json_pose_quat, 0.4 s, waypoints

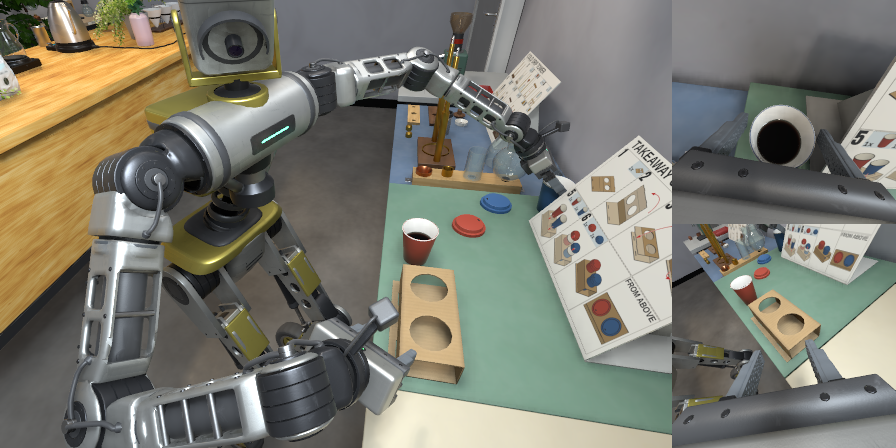R 416 -164 166, 12 80 -59, 99 -15 0, 58. L 597 572 90, 72 19 -67, 25 -97 0, 96. Base. Camera 504 -451 612, -40 67 -62, 86 51 0
{"right": {"position": [0.416, -0.164, 0.166], "rotation": [0.298, -0.675, -0.581, -0.343], "gripper": 0.058}, "left": {"position": [0.597, 0.572, 0.090], "rotation": [0.052, -0.906, -0.114, -0.403], "gripper": 0.096}, "base": [0.000, 0.000, 0.000]}

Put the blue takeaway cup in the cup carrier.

{"left": {"gripper": 0.075}}
